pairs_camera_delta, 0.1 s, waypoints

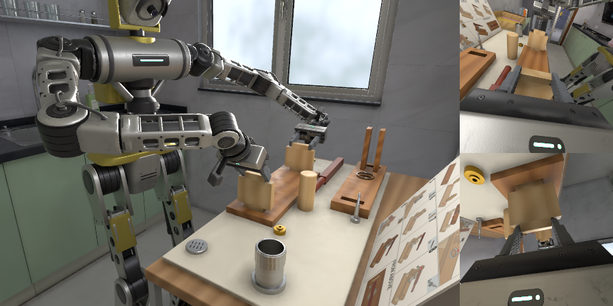R 65 54 763, 38 48 79, -84 -17 51, 59. L 252 -31 1036, -54 45 -72, -84 -19 51, 59. Camera 421, 1 -95 -31

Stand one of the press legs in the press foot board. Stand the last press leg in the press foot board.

R: position x=+0 y=+17 z=+5 rotation rx=-0.6 ry=+0.5 rz=+0.4 grip=-10 | L: position x=+0 y=+17 z=+5 rotation rx=-0.3 ry=+0.2 rz=-0.6 grip=-10
